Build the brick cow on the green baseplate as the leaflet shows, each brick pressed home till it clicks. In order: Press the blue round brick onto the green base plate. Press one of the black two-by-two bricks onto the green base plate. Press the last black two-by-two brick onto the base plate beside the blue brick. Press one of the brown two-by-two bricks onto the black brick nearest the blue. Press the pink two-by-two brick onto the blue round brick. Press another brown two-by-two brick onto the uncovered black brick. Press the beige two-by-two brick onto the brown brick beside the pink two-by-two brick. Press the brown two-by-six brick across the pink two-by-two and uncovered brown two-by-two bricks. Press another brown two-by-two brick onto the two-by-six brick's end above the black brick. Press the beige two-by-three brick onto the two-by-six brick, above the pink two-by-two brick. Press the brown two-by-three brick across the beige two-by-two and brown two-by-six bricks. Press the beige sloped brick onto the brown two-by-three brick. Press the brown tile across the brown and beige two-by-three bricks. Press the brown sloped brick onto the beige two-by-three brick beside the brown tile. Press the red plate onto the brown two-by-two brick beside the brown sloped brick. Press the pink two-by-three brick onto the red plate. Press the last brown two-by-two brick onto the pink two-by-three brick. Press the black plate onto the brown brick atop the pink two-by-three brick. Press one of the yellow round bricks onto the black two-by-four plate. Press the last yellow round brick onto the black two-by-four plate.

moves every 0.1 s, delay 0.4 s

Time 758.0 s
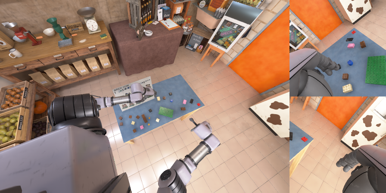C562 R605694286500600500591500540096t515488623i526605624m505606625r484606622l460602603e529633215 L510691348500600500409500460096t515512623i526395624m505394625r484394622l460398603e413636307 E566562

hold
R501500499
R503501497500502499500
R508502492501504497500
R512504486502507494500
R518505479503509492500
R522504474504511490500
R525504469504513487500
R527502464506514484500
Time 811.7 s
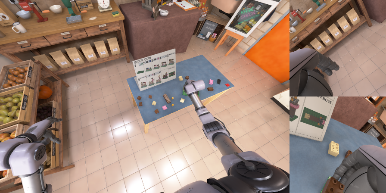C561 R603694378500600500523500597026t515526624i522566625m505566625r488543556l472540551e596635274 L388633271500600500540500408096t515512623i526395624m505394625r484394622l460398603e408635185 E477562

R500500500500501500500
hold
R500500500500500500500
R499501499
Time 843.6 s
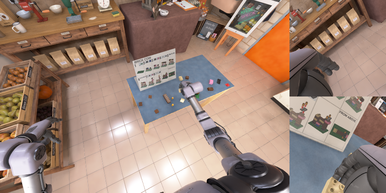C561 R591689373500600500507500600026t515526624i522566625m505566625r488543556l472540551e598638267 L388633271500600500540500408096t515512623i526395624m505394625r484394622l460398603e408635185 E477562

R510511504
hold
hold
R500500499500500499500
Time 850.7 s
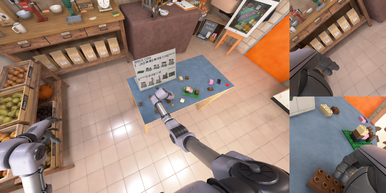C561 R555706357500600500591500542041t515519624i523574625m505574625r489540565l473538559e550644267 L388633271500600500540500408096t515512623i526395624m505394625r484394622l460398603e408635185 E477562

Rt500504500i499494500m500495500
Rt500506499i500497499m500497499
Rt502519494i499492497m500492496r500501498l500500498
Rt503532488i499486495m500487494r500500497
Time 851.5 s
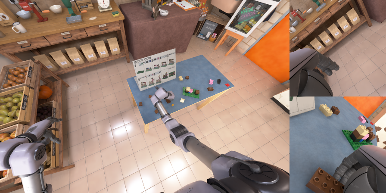C561 R555706357500600500591500542026t515526624i522567625m505567625r489540564l473538558e550644267 L388633271500600500540500408096t515512623i526395624m505394625r484394622l460398603e408635185 E477562

R521475505500496500500r500500497l500500498
R532473508500493500500
R542474511500489500500r500501497l500501498
R548477512499485500500
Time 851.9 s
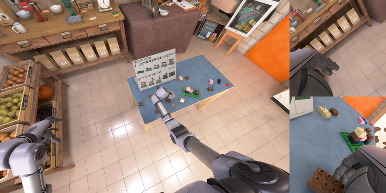C561 R557701357500600500590500543026t515526624i522567626m505567625r489540560l473538556e552645267 L387633271500600500540500408096t515512623i526395624m505394625r484394622l460398603e408635185 E477562

R549479512500483500500
R550479513500482500500r500501499l500501498
R550479513500481500500
R550478513500480500500
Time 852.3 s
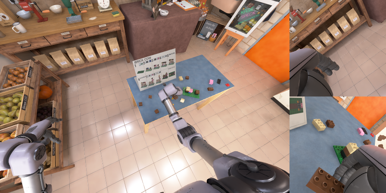C561 R573691361500600500583500556026t515526624i522567626m505567625r488541557l473538553e567646267 L388633271500600500539500408096t515512623i526395624m505394625r484394622l460398603e408635185 E477562

R548479512500480500500r500501499l500501499
R548480512500480500500
R549481512501481500500
R548491512501482500500
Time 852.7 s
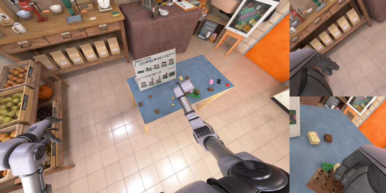C561 R594682367500600500565500576026t515526624i522567626m505567625r488542556l472539551e590642267 L388633271500600500539500408096t515512623i526395624m505394625r484394622l460398603e408635185 E477562

R542510511500484500500
R530527508500487501500
R515537503501490501500
R505536500501494500500
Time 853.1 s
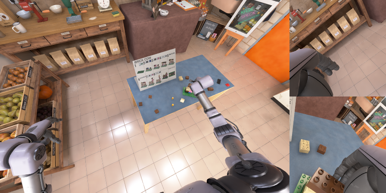C561 R614675372501600500541500591026t515526624i522567626m505567625r488543556l472540551e612630268 L388633271500600500539500408096t515512623i526395624m505394625r484394622l460398603e408635185 E477562

R500529499500497500500
R499517500
R499508501
hold
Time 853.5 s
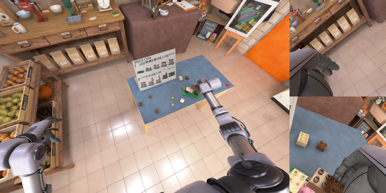C561 R622686374500600500526500596026t515526624i522567626m505567625r488543556l472540551e613628269 L388633271500600500540500408096t515512623i526395624m505394625r484394622l460398603e408635185 E477562

hold
hold
R499501499
R497501498501500500500
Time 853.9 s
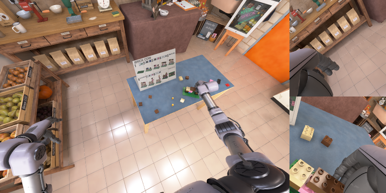C561 R622692374500600500525500597026t515526624i522567626m505567625r488543556l472540551e608630270 L388633271500600500540500408096t515512623i526395624m505394625r484394622l460398603e408635185 E477562

R497502498
R498503499501500500500
R499503500
R499503500
R499502499
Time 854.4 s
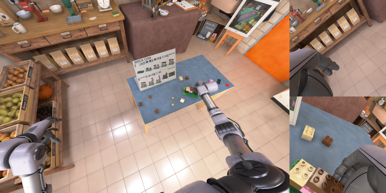C561 R621693374500600501525499597026t515526624i522567626m505567625r488543556l472540551e609631269 L388633271500600500540500408096t515512623i526395624m505394625r484394622l460398603e408635185 E477562

hold
hold
R500500502
R500501502
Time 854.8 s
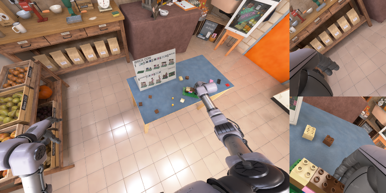C561 R621694374500600501525499597026t515526624i522567626m505567625r488543556l472540551e608631269 L388633271500600500540500408096t515512623i526395624m505394625r484394622l460398603e408635185 E477562

R500502501
R500504498
R500507497
R499511497
R499515496
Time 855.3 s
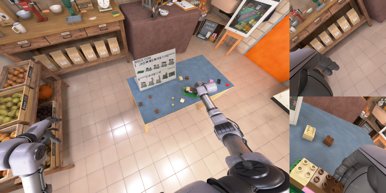C561 R621694374500600501525499597026t515526624i522567626m505567625r488543556l472540551e608631270 L388633271500600500540500408096t515512623i526395624m505394625r484394622l460398603e408635185 E477562

R499515495
R499512495
R499506496
R500502497
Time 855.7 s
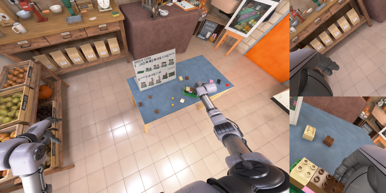C561 R621695374500600502525498597026t515526624i522566625m505566624r488543556l472540551e607632269 L388633271500600500540500408096t515512623i526395624m505394625r484394622l460398603e408635185 E477562

R500502497
hold
R500502498
hold
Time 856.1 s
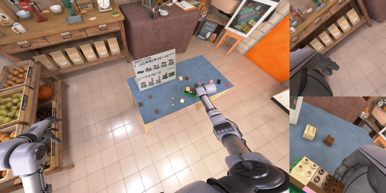C561 R621695374500600502525498597026t515526624i522566625m505566624r488543556l472540551e607632269 L388634271500600500540500408096t515512623i526395624m505394625r484394622l460398603e408635185 E477562

Rt503525492i499487496m500488496
R500501499t501509498i500496499m500496499
Rt500499500i500501500m500501500
R500501500
R500500500t500499500
R500499500i500501500m500501500
R500496500t500498500i500503500m500503500
R500492500t500494500i501507500m500507500r500499503l500499502
